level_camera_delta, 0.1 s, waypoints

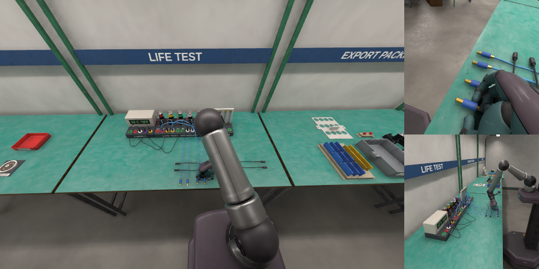R 20 790 341, 2 89 -46, -100 0 -4, 11, tips 18 28 106, 18 66 107, 6 43 74, -10 40 66, -21 39 60. Base. Camera 786, 0 74 67, 100 0 0

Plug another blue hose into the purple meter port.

R500505500500500500496t500505500i500495500m500500500r500500500l500500500 B500500500
